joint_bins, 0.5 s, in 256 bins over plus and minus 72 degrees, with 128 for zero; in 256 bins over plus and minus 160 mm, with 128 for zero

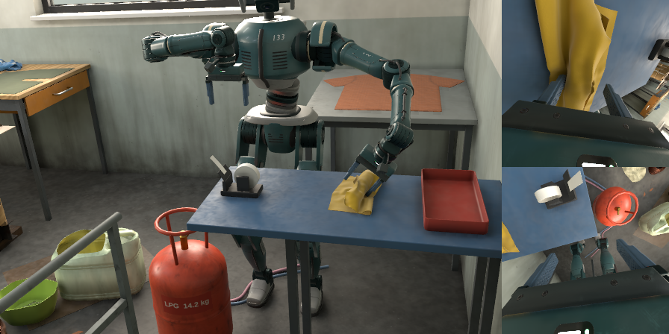R joints 100 20 -83 98 -79 99 -100, 415 -31 267, 0 0 -100, 0 -100 0, 110. L joints 72 59 -93 55 127 -79 -20, 486 405 38, -7 -56 -83, -10 -82 56, 72. Torso joints 434. Base. Camera 1978 623 769, -86 -33 -40, -33 94 -7

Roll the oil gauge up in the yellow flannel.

128 128 128 128 128 128 128 255 126 126 128 124 129 128 125 81 128 128 128 128
